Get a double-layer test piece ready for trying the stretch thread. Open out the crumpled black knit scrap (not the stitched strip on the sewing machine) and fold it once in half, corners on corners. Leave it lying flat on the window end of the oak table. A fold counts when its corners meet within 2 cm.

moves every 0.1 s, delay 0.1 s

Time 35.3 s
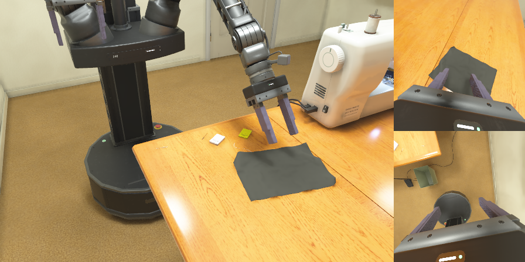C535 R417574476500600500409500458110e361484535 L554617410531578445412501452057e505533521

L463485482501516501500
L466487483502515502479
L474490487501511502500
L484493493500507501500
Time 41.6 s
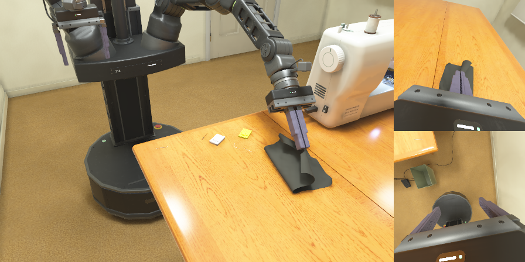C535 R417589476500600500409500458110e361499535 L568620402517563424402500478002e523558529

L514519504497500500500
L512517504
L509513503499499499500
L506508503499499499526
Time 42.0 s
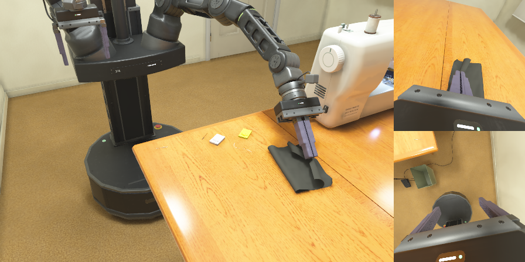C535 R417589476500600500409500458110e361499535 L574628404518561423403500478002e525566530

L502503502
hold
hold
hold
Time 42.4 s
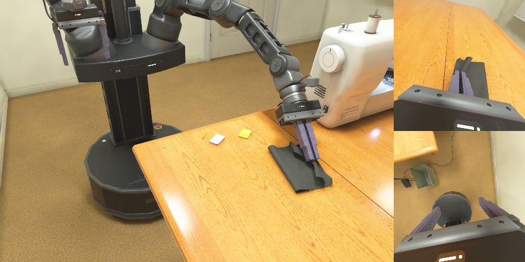C535 R417589476500600500409500458110e361499535 L575629404518560422403500477014e525567530

hold
hold
hold
hold
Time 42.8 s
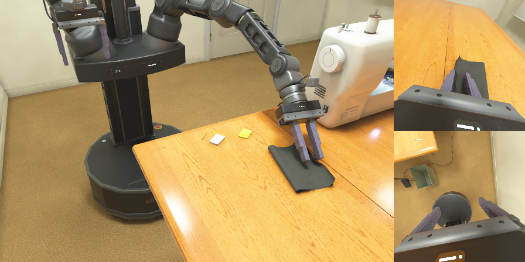C535 R417589476500600500409500458110e361499535 L575629404518560422403500477028e525567530

hold
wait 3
L499494501
L499488501
L498481501501500500500
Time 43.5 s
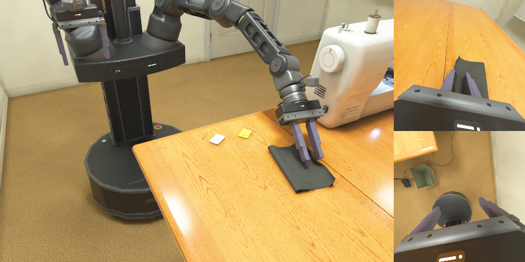C535 R417589476500600500409500458110e361499535 L575628404518560422403500477028e526565530

L495477503502498501500
L490478506504495502500
L486480509507492503500
L484482511508490504500
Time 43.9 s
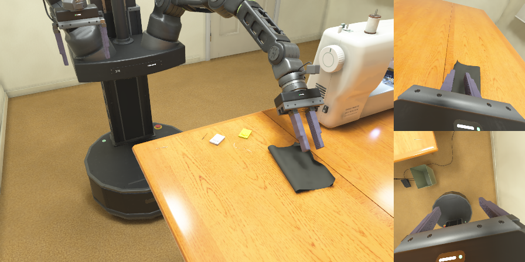C535 R417589476500600500409500458110e361499535 L573620405520563425403500474028e524557531

L482483513509489504500
L482484513510489504500
L481484513510489504500
L482485513510489504500
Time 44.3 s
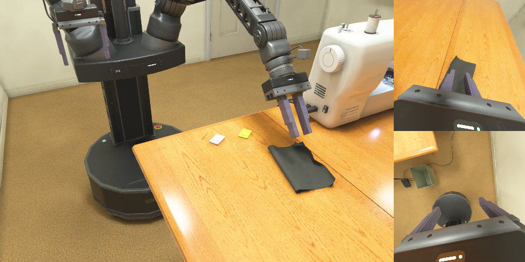C535 R417589476500600500409500458110e361499535 L564612410527575440410498457028e512542528

L484485511509490503500
L487489508506492502500
L491493506504495502500
L496496504
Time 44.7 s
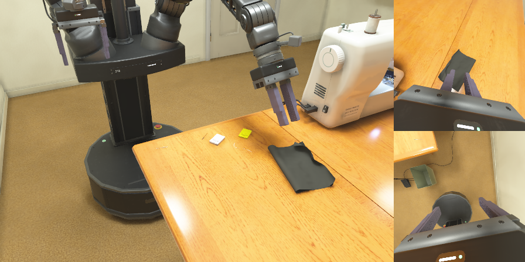C535 R417589476500600500409500458110e361499535 L558607414531582453417500445028e506540525

L499498502501499500500
hold
hold
hold
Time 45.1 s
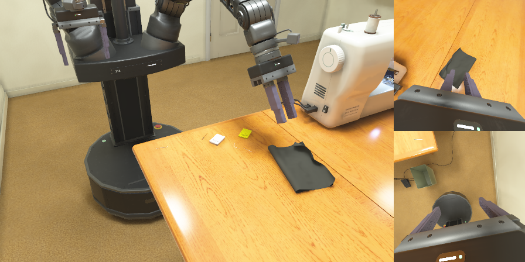C535 R417589476500600500409500458110e361499535 L557606415532583455418500443028e506540525

hold
L500506500500500500485
L501514498500500500479
L504525496500499500500
L505533494500498499500
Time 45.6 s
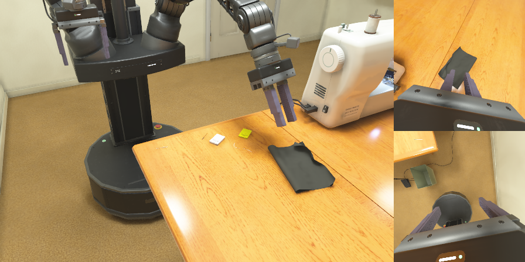C535 R417589476500600500409500458110e361499535 L558610414532583455418500443021e506545523

L505538495
L503536496499499499500
L502530498
L501522500
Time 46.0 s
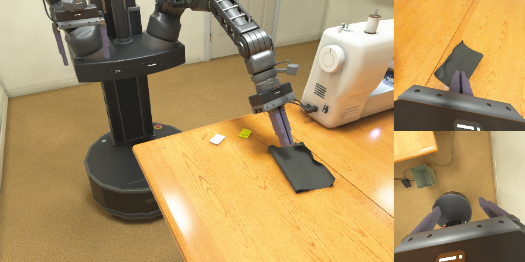C535 R417589476500600500409500458110e361499535 L559625412533583456419501441004e506554520

L500513501
L500507501500500500506
hold
L501502503500500500515
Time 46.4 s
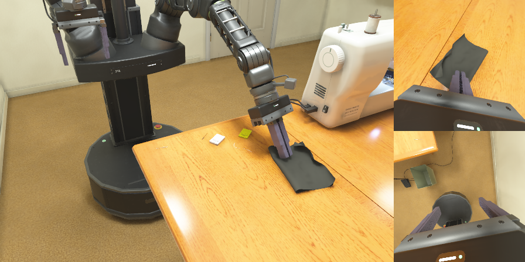C535 R417589476500600500409500458110e361499535 L560632411534583455419501441004e506558519

L503502504
L504501505501500500522
L504502505
L504502505500500501516
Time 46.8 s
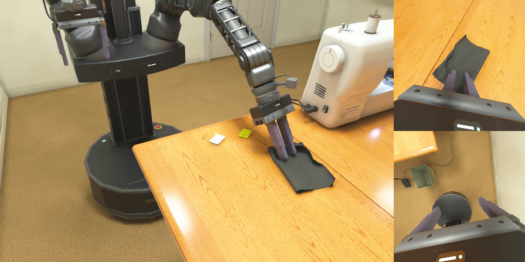C535 R417589476500600500409500458110e361499535 L561632412534583455419502441027e507557519

L505502506
L505501506500500500515
L506501507
L505501506501500500515
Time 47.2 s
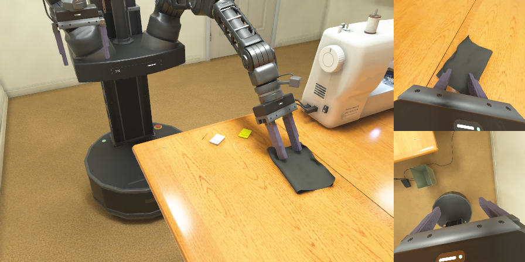C535 R417589476500600500409500458110e361499535 L564632414534583455419501441054e509555521

L505501506
L505501506501500500516
L506501506
L505501506500500500514
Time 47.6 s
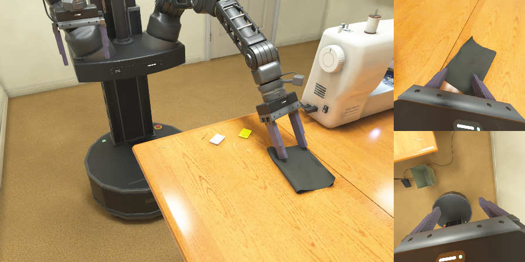C535 R417589476500600500409500458110e361499535 L566632416534583455419501441075e510555521

L505501506
L504501506501500500506
L504501505
hold
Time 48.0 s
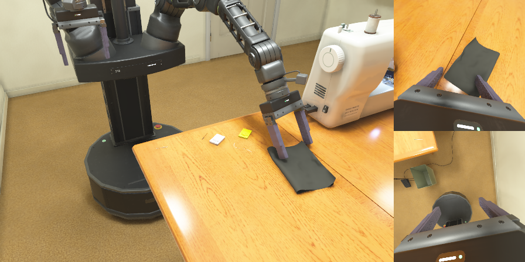C535 R417589476500600500409500458110e361499535 L569632418534583455419501441094e511554522

L501501503
hold
hold
hold
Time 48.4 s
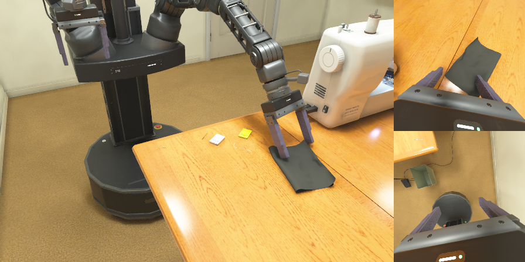C535 R417589476500600500409500458110e361499535 L569632418534583455419501441094e512554523

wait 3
L499497502
L499491502
L499482501
L498474502500501500500
L495468505501503501500
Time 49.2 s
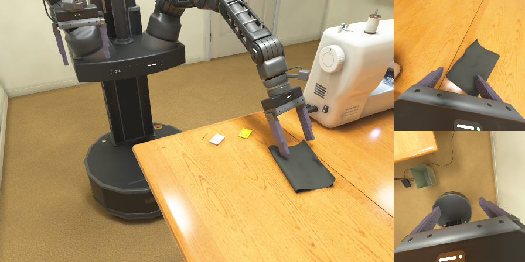C535 R417589476500600500409500458110e361499535 L569628418534583456419501441094e511551523

L494464507502504502500
L492463510502504502500
L491462511503505502500
L491462510503506502500
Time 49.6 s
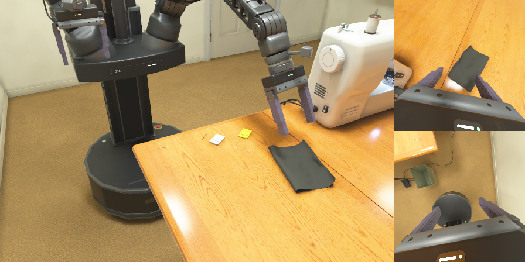C535 R417589476500600500409500458110e361499535 L566611422529585456416501446094e512539528

L492466509502505502500
L494475507502504502500
L496483505
L498492503501501501500
